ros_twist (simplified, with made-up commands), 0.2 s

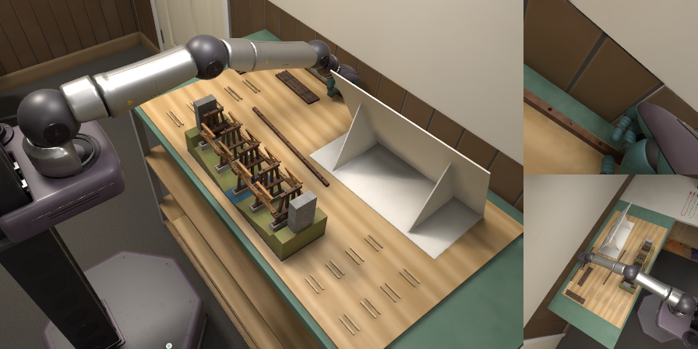R 875 -21 14, 9 -1 -100, 100 -3 9, 10, tips 17 29 106, 17 65 108, 6 43 74, -10 40 66, -22 39 59. Base. Camera 28 -783 861, 39 55 -74, 81 -58 0

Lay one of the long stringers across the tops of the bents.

twist: {linear: {x: 0.001, y: -0.001, z: -0.022}, angular: {x: 0.00, y: 0.00, z: 0.00}}
gripper: {position: 0.010}
thumb: {thumb_x: 0.000, thumb_y: 0.000, thumb_z: 0.000}
index: {index_x: 0.000, index_y: 0.000, index_z: 0.000}
middle: {middle_x: 0.000, middle_y: 0.000, middle_z: 0.000}
ring: {ring_x: 0.000, ring_y: 0.000, ring_z: 0.000}
little: {little_x: 0.000, little_y: 0.000, little_z: 0.000}
cmd_vel: {linear: {x: 0.000, y: 0.000}, angular: {z: 0.00}}
